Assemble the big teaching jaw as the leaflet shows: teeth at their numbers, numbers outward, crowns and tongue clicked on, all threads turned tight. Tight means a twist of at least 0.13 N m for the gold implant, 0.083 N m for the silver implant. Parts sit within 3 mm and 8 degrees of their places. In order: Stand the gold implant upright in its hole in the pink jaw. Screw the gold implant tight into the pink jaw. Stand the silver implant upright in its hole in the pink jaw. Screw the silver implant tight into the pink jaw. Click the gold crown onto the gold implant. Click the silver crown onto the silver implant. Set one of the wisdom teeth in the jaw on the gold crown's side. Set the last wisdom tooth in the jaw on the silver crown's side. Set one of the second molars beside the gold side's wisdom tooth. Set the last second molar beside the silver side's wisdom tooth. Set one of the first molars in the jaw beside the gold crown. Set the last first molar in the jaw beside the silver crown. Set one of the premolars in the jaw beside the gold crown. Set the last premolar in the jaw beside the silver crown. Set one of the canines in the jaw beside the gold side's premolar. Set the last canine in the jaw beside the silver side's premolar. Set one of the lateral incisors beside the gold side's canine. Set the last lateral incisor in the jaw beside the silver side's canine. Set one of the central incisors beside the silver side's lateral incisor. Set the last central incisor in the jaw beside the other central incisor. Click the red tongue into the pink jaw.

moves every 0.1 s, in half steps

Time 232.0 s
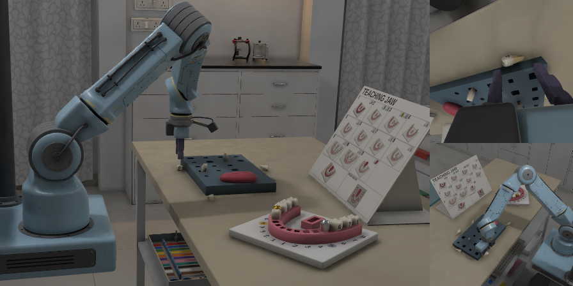C512 R477610683500600500481500598050e484513616

R504530499500490500500
R503530500500492500500
R502528499
R502524499
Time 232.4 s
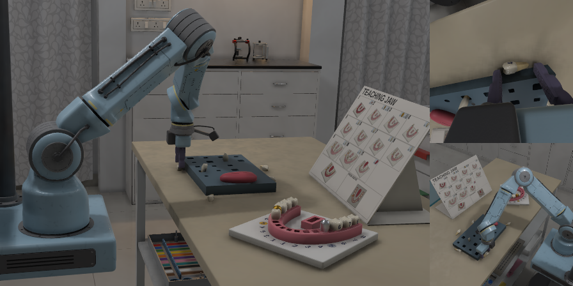C512 R478616683499600500475499597050e487517617

R500518500
R501510502
R500506503
hold
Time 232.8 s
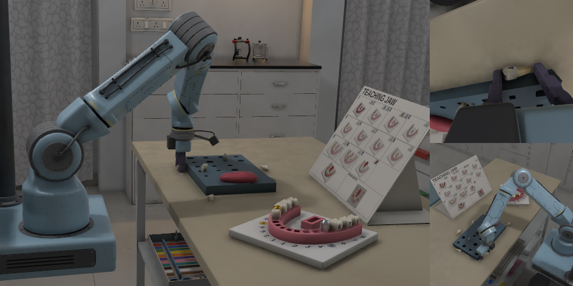C512 R478619683499600500475499597050e487519619

R500500503
R500498503500500500489
R498500501
hold
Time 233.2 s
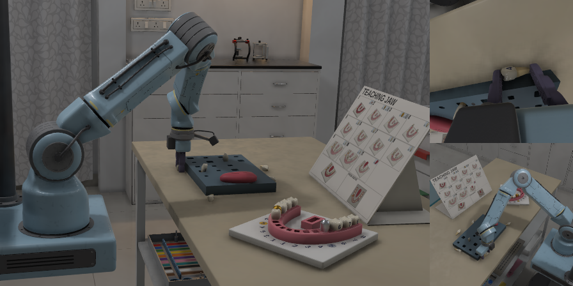C512 R478619684499600500475499597044e487519619

R500500500500500500492
hold
hold
R500500500500500500504
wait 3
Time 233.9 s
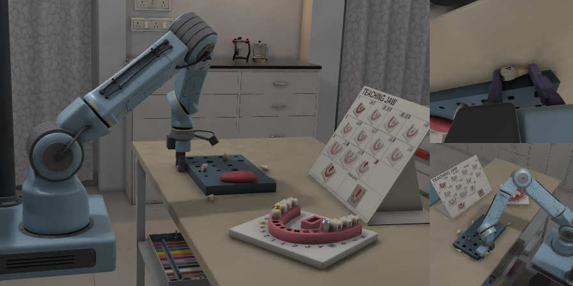C512 R478619684499600500475499597042e487519619

hold
hold
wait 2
R499496498
R495490497
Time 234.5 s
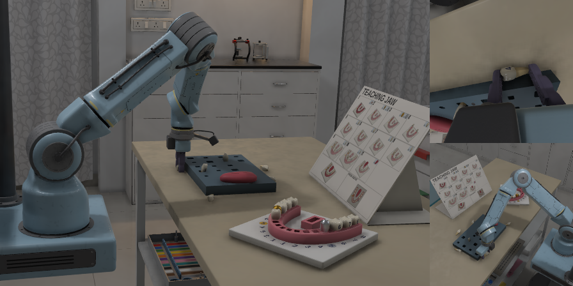C512 R478619684499600500475499597043e487519619

R487490490
R478494487
R476498484
R477504485
